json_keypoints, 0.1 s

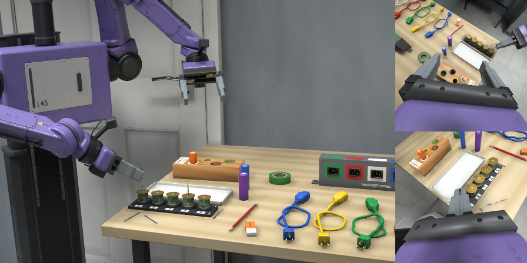R 509 29 867, 17 80 -58, 98 -21 0, 3. L 440 300 1018, 69 -36 -63, -49 -87 -3, 94. Camera 1689 -613 1298, -79 56 -24, 59 81 -4
{"right": {"points": [489.1, -67.4, 935.7, 498.1, 31.1, 866.7, 520.2, 26.4, 866.7]}, "left": {"points": [357.2, 343.2, 1093.0, 412.0, 250.0, 1015.9, 467.7, 349.4, 1019.5]}}

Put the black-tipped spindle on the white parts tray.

{"right": {"points": [489.2, -67.4, 951.5, 496.7, 31.4, 882.6, 521.8, 26.1, 882.5]}, "left": {"points": [356.9, 343.2, 1093.2, 411.8, 250.0, 1016.0, 467.4, 349.4, 1019.6]}}
